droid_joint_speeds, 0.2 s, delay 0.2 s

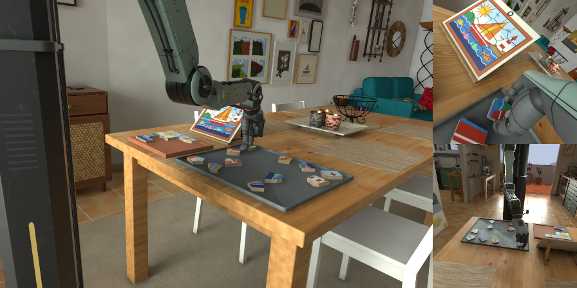R joints -36 21 70 9 -55 -14, 564 407 29, 0 0 -100, 68 73 0, 30, tips 19 22 149, 20 88 150, 8 52 79, -13 49 71. Torso joints 698. Base. Camera -23 -691 371, 36 89 -27, 93 -36 5

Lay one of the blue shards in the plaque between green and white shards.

[-0.15, -0.26, 0.59, 0.17, -0.33, -0.27, 0.87, 0.000, 0.000, 0.000, 0.000, 0.000, 0.000, 0.000, 0.006, -0.004, 0.000, 0.007, -0.004, 0.000, 0.000, 0.000, 0.00]
